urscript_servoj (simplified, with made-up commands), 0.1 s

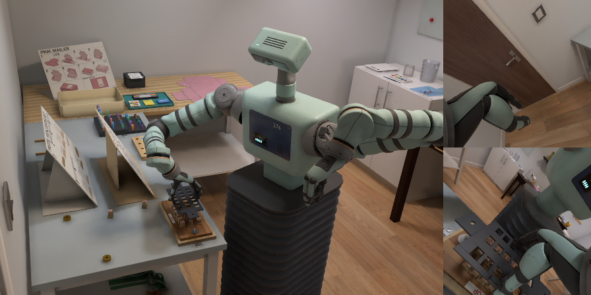R joints 47 49 -45 112 147 -129 -44, 327 -164 106, 0 0 -100, -93 37 0, 81, tips 12 -13 102, 17 88 104, 3 87 106. L joints 59 123 -34 118 129 -73 47, 402 401 410, 1 0 -100, -100 0 -1, 10, tips 13 -23 105, 12 -55 105, 5 -37 62. Torso joints 250. Base. Camera 1176 889 970, -62 -65 -44, -74 67 5
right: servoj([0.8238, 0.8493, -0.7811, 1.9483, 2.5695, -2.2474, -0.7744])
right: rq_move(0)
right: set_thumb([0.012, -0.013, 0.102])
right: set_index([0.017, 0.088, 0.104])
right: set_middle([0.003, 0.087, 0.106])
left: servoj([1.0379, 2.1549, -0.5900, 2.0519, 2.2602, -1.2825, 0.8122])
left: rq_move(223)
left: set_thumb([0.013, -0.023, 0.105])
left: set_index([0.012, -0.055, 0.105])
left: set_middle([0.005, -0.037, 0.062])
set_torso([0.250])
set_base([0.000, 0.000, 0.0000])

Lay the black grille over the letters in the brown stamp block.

right: servoj([0.8167, 0.8314, -0.7966, 1.9485, 2.5524, -2.2535, -0.7841])
right: rq_move(26)
right: set_thumb([0.012, 0.005, 0.107])
right: set_index([0.017, 0.077, 0.107])
right: set_middle([0.004, 0.081, 0.106])
set_base([0.000, 0.000, 0.0001])
